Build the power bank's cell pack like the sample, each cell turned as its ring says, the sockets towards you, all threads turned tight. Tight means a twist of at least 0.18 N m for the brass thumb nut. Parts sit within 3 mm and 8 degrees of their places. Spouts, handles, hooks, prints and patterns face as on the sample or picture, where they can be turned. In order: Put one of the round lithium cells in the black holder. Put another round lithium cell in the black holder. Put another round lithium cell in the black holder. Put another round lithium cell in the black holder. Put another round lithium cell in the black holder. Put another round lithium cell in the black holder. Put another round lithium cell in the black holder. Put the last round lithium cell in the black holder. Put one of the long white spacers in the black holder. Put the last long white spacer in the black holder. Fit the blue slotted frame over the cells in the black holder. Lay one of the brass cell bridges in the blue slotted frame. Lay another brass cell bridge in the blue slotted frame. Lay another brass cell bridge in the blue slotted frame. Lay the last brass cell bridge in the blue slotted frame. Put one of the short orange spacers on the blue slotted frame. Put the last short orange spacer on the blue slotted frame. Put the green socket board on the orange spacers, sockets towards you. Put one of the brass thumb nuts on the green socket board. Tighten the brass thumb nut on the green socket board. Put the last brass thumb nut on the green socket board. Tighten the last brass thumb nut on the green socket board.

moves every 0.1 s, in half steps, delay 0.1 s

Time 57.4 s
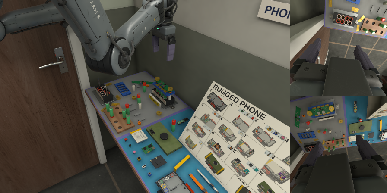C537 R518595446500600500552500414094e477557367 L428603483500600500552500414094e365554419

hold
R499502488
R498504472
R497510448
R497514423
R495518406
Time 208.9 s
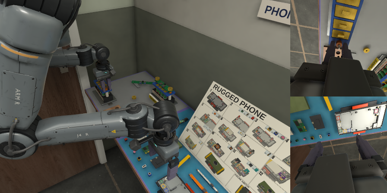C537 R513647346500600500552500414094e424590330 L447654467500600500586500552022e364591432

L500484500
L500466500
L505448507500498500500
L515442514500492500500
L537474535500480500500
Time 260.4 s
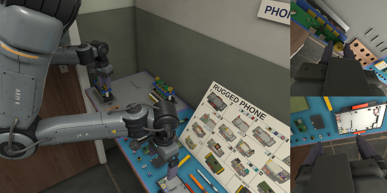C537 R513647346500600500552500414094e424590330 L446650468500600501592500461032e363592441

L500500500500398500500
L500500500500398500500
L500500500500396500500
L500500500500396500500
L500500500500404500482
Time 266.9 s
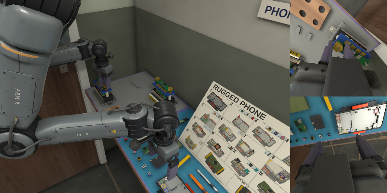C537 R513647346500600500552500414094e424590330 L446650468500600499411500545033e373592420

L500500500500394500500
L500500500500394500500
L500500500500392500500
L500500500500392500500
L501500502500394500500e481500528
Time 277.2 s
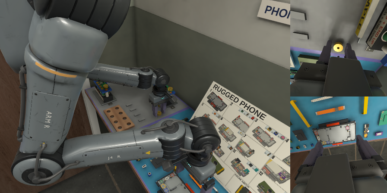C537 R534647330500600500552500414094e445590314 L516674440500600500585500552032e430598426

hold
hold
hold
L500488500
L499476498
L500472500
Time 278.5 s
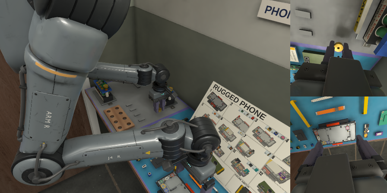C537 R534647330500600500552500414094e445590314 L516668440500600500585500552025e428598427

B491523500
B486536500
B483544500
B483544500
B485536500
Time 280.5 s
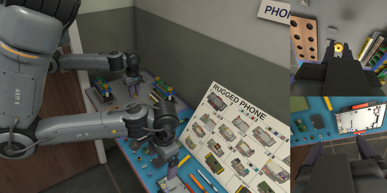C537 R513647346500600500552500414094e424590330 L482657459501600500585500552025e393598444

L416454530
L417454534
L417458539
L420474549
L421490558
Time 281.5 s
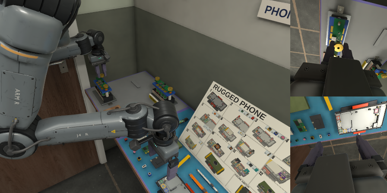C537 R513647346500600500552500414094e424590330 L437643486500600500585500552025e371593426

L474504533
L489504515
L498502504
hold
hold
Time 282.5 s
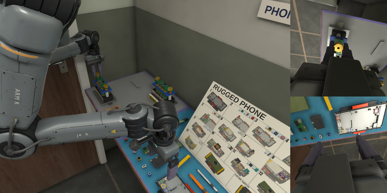C537 R513647346500600500552500414094e424590330 L430647494500600500585500552025e375593423

L500514500
L500508500
hold
hold
L500504500500530500490
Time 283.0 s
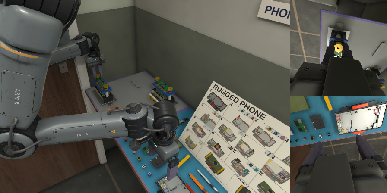C537 R513647346500600500552500414094e424590330 L430649494500600500585500552024e376593422

L500504500500558500500
L500504500500568500500
L500504500500564500510
L500504500500542500508
L500504500500518500500
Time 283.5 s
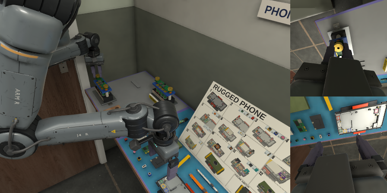C537 R513647346500600500552500414094e424590330 L430649494500600500600500505024e378593420

L500502500500496500500
L500502500500476500500
L500500500500442500500
L500498500500410500500
L500498500500398500500
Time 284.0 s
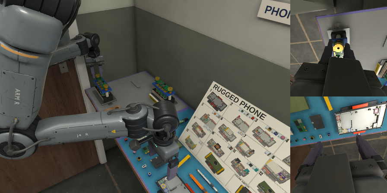C537 R513647346500600500552500414094e424590330 L430650494500600500594500533032e378593421

L500500500500396500500
L500500500500396500500
L500500500500396500500
L500500500500396500500
L500500500500398500500
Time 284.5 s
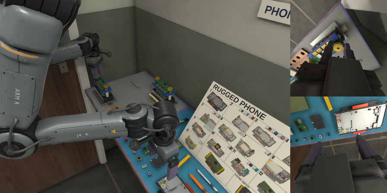C537 R513647346500600500552500414094e424590330 L431650494500600500523500597032e373594427

L500500500500398500500
L500500500500396500500e491502526
L500500500500396500500
L500500500498396501500
L500500500498396501500
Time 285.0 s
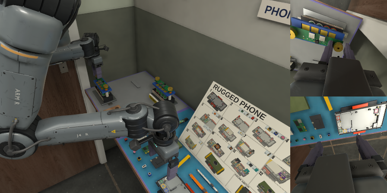C537 R513647346500600500552500414094e424590330 L430650494500600500430500571032e370594434

L500500500500404500482
L500500500500438500500
L500500500500474500500
hold
hold
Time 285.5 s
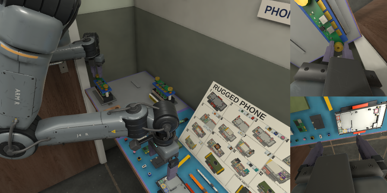C537 R513647346500600500552500414094e424590330 L431650494500600500402500519025e369594441

hold
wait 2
L500500500500546500500
L500500500500592500500
L500500500500606500500
L500500500500608500500
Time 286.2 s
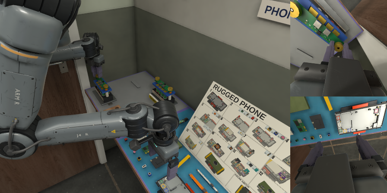C537 R513647346500600500552500414094e424590330 L431650494500600500415500552025e369594438

L500500500500608500500
L500500500500608500500
L500500500500608500500
L500500500500608500500
L500500500500608500500e516498467
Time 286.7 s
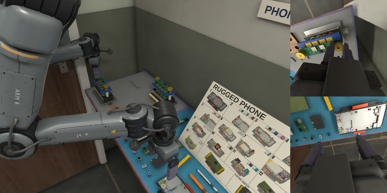C537 R513647346500600500552500414094e424590330 L431650494500600500502500600025e372594430

L500500500500606500500
L500500500500608500500
L500500500500608500500
L500500500500606500500
L500500500500600500510
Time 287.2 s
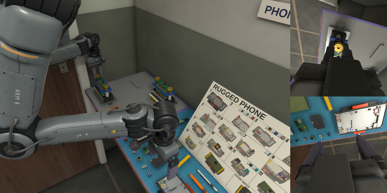C537 R513647346500600500552500414094e424590330 L431650494500600500588500548025e376593422

L500500500500566500507
L500500500500524500500
L500500500500496500500
L500500500500474500500
L500500500500440500500
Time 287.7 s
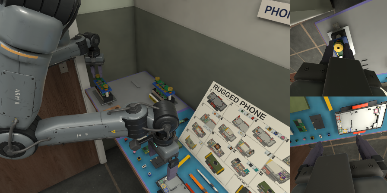C537 R513647346500600500552500414094e424590330 L431650494500600500600500503035e378593420

L500500500500410500500
L500500500500398500500
L500500500500396500500
L500500500500396500500
L500500500500396500500
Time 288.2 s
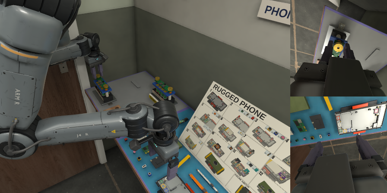C537 R513647346500600500552500414094e424590330 L431650494500600500567500574032e374594424

L500500500500396500500
L500500500500398500500
L500500500500398500500
L500500500500396500500
L500500500500396500500e493500525
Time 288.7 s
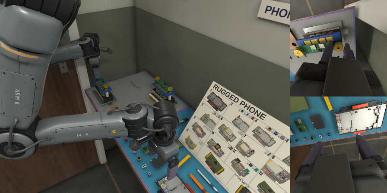C537 R513647346500600500552500414094e424590330 L431650494500600500473500596032e371594432

L500500500500396500500
L500500500500396500500
L500500500500404500482
L500500500498438501500
L500500500498474501500
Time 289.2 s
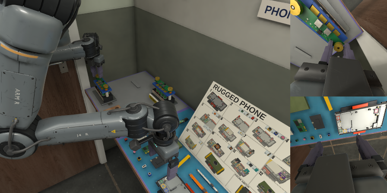C537 R513647346500600500552500414094e424590330 L431650494500600500405500531032e369594439

hold
hold
hold
hold
L500500500500546500500
L500500500500594500500
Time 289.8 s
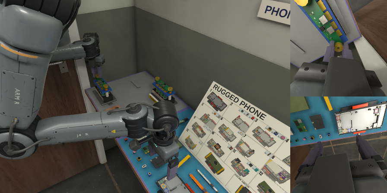C537 R513647346500600500552500414094e424590330 L430650494500600500403500525024e369594441

L500500500500608500500
L500500500500608500500
L500500500500606500500
L500500500499606498500
L500500500499608498500
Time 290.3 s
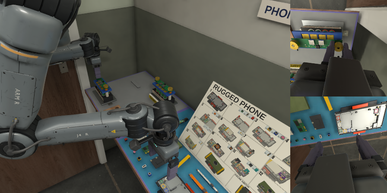C537 R513647346500600500552500414094e424590330 L430650494499600500471500596024e370594433

L500500500500608500500
L500500500500608500500
L500500500499608498500
L500500500500608500500
L500500500500606500500e522500472
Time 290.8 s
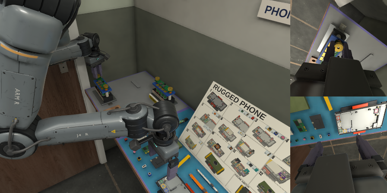C537 R513647346500600500552500414094e424590330 L430650494500600500569500573023e374593425

L500500500500606500500
L500500500500600500510
L500500500500566500509
L500500500500524500500
L500500500500496500500
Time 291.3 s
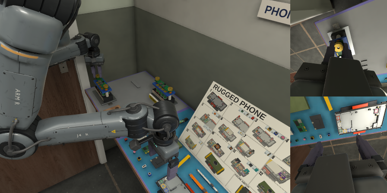C537 R513647346500600500552500414094e424590330 L430650494500600500600500501023e379593420

L500500500500474500500
L500500500500440500500
L500500500500410500500
L500500500500398500500
L500500500500396500500
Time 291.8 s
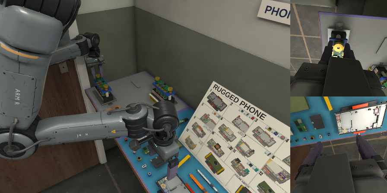C537 R513647346500600500552500414094e424590330 L430650494500600500586500551032e376593422

L500500500500396500500
L500500500500398500500
L500500500500396500500
L500500500500396500500
L500500500500396500500
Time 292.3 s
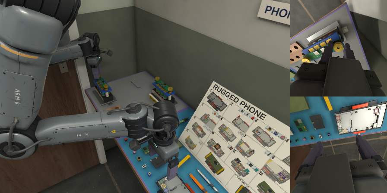C537 R513647346500600500552500414094e424590330 L431650494500600500503500600032e372594428

L500500500500396500500
L500500500500396500500
L500500500500398500500
L500500500500398500500
L500500500500404500482
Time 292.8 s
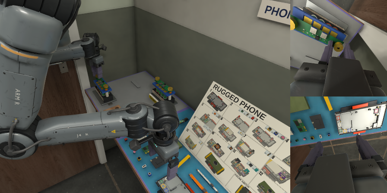C537 R513647346500600500552500414094e424590330 L431650494500600500417500556032e370594437

L500500500500438500500
L500500500498474501500
hold
L501500502500500500500
hold
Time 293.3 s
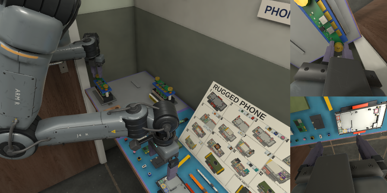C537 R513647346500600500552500414094e424590330 L430650494500600500402500520025e368594442

hold
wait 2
L500500500502546499500e508500473
L500500500502592499500
L501500502500606500500
L501500502500608500500
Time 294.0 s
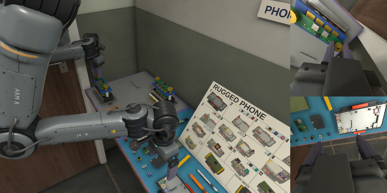C537 R513647346500600500552500414094e424590330 L430650494500600500421500561024e369594438

L501500502500608500500
L500500500500608500500
L500500500499608498500
L500500500499608498500
L502500499500608500500
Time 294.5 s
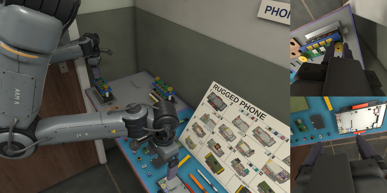C537 R513647346500600500552500414094e424590330 L430650494500600500513500599024e372594429

L502500499500606500500
L502500499500606500500
L502500499500608500500
L502500499499608498500
L502500499500600500510
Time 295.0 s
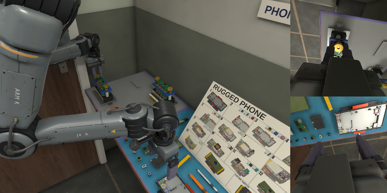C537 R513647346500600500552500414094e424590330 L430650494500600501592500539024e375593423

L500500500500566500508
hold
L500500500500496500500
L500500500500476500500
L500500500500440500500e498502504
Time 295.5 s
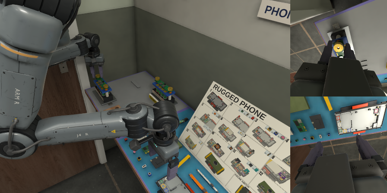C537 R513647346500600500552500414094e424590330 L430650494500600501600500505032e378593420

L500500500500410500500
L500500500500398500500
L500500500500396500500
L500500500500396500500
L500500500500396500500
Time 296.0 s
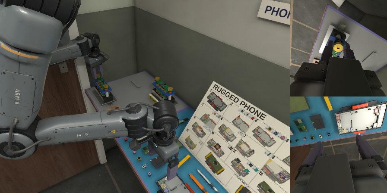C537 R513647346500600500552500414094e424590330 L431650494500600500559500580032e375594424

L500500500500396500500
L500500500500396500500
L500500500500396500500
L500500500500398500500
L500500500500398500500
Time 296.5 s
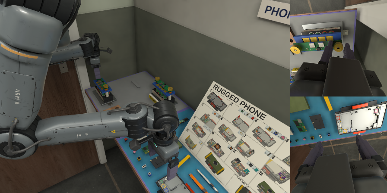C537 R513647346500600500552500414094e424590330 L430650494500600500463500593032e371594431

L500500500500396500500
L500500500500396500500
L500500500500404500482
L500500500500438500500
L500500500500474500500
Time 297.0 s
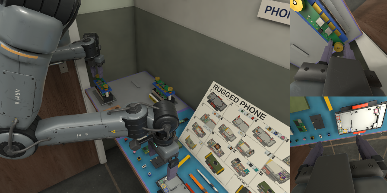C537 R513647346500600500552500414094e424590330 L430650494500600500403500526032e369594440

hold
hold
hold
hold
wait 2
L500500500500546500500
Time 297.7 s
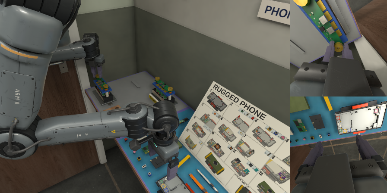C537 R513647346500600500552500414094e424590330 L430650494500600500402500520025e369594441

L500500500500592500500
L500500500500606500500
L500500500500608500500
L500500500500608500500
L500500500500608500500
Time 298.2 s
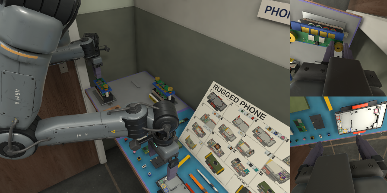C537 R513647346500600500552500414094e424590330 L430650494500600500452500588025e370594434

L500500500500608500500
L500500500500608500500
L500500500500608500500
L500500500500606500500
L500500500500606500500
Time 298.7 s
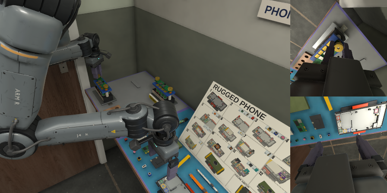C537 R513647346500600500552500414094e424590330 L430650494500600500552500585025e373594426

L500500500500608500500
L500500500500608500500
L500500500500600500510e523498477
L500500500500564500507
L500500500500524500500
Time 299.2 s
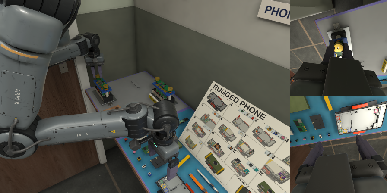C537 R513647346500600500552500414094e424590330 L430650494500600500600500506025e378593420

L500500500500496500500
L500500500500474500500
L500500500500440500500
L500500500500410500500
L500500500500398500500
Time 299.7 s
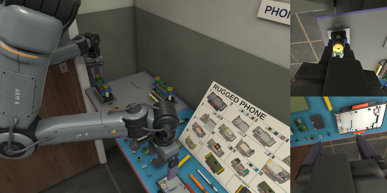C537 R513647346500600500552500414094e424590330 L430650494500600500594500533032e378593421

L500500500500396500500
L500500500500396500500
L500500500500398500500
L499500498500398500500
L500500500500396500500
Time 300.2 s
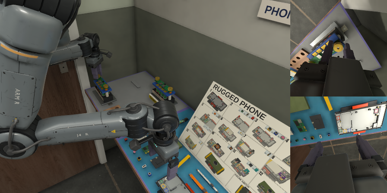C537 R513647346500600500552500414094e424590330 L430650494500600500523500597032e373594426

L500500500500396500500
L500500500500396500500
L500500500500396500500
L501500502500396500500
L500500500500398500500
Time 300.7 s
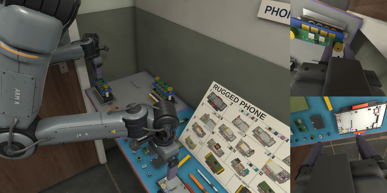C537 R513647346500600500552500414094e424590330 L430650494500600500430500571032e370594434

L500500500498404501482
L500500500498438501500
L501500502500474500500
hold
L499500498
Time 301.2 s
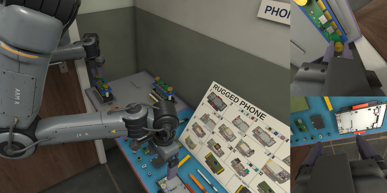C537 R513647346500600500552500414094e424590330 L431650494500600500402500519025e369594441

hold
hold
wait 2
L499500498500546500500
L499500498500592500500
L500500500500606500500
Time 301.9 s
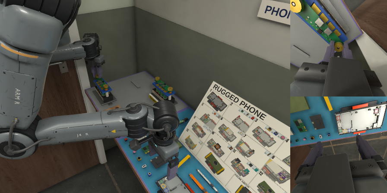C537 R513647346500600500552500414094e424590330 L431650494500600500410500543024e369594440

L500500500500608500500
L500500500500610500500e508498460
L500500500500608500500
L500500500500608500500
L500500500500608500500
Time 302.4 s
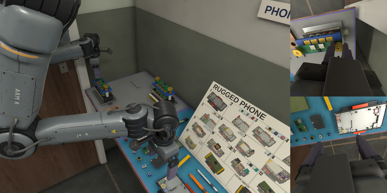C537 R513647346500600500552500414094e424590330 L431650494500600500492500600023e372594430

L500500500500606500500
L500500500500606500500
L500500500500608500500
L500500500500608500500
L500500500500608500500
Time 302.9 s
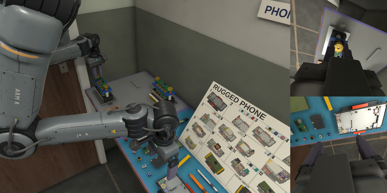C537 R513647346500600500552500414094e424590330 L431650494500600500582500557023e375593424

L500500500500600500510
L500500500500564500509
L500500500500524500500
L500500500499496498500
L500500500500474500500
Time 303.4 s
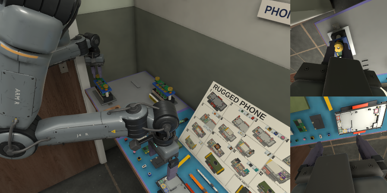C537 R513647346500600500552500414094e424590330 L430650494500600500600500501025e378593420

L500500500500440500500
L498500501500410500500
L500500500500398500500
L500500500500398500500
L500500500500396500500
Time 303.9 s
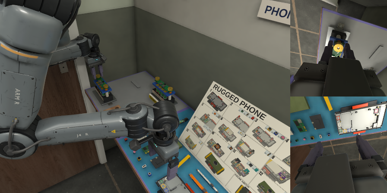C537 R513647346500600500552500414094e424590330 L430650494500600500574500567032e375593423

L500500500500396500500
L500500500500396500500
L500500500500396500500e491502521
L500500500500398500500
L500500500500396500500
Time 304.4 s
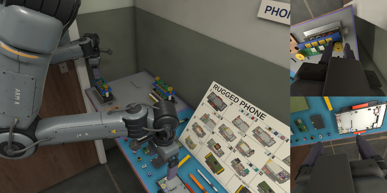C537 R513647346500600500552500414094e424590330 L430650494500600500483500599032e372594429

L500500500500396500500
L500500500500398500500
L500500500498396501500
L500500500498402501482
L501500502500438500500
